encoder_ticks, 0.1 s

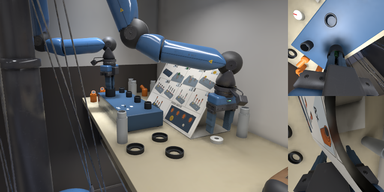R joints 63 14 66 5 -83 -126, 288 -579 54, 5 8 -100, 89 -45 0, 64. L joints -45 -7 102 0 -95 -31, 298 -3 110, 0 1 -100, -97 -23 0, 13. Torso joints 845. Base. Camera -394 -816 330, 74 63 -24, 65 -76 1
2760,2207,2804,2099,1099,611,64,1534,1964,3208,2044,970,1692,13,845,0,0,2048

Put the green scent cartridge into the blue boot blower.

2759,2215,2764,2100,1130,610,64,1533,1964,3208,2044,971,1692,28,845,0,0,2048
